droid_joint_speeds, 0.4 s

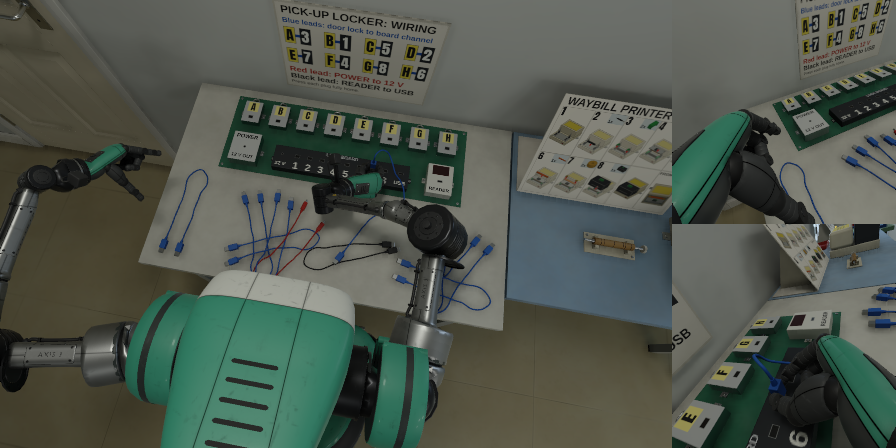R joints 107 10 -126 88 47 -96 -163, 621 -104 63, 80 -4 -59, -1 -100 5, 3, tips 16 35 124, 15 61 126, 6 45 62, -11 43 56, -22 42 51. L joints 75 112 -65 106 137 -52 -14, 425 431 215, 4 -50 -87, -99 9 -10, 72, tips 15 12 123, 15 -106 124, 6 -44 74, -10 -40 66, -21 -39 60. Torso joints 208. Base. Camera 98 -89 1061, 31 6 -95, 17 -98 0

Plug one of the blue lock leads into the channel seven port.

[-0.04, -0.01, -0.01, -0.03, -0.02, 0.02, 0.02, 1.00, 0.000, 0.000, 0.000, 0.000, 0.000, 0.000, 0.000, 0.000, 0.000, 0.000, 0.000, 0.000, 0.000, 0.000, 0.000, 0.00, 0.00, 0.00, 0.00, 0.00, 0.00, 0.00, 0.25, 0.000, 0.000, 0.000, 0.000, 0.000, 0.000, 0.000, 0.000, 0.000, 0.000, 0.000, 0.000, 0.000, 0.000, 0.000, 0.000, 0.000, 0.000, 0.000]
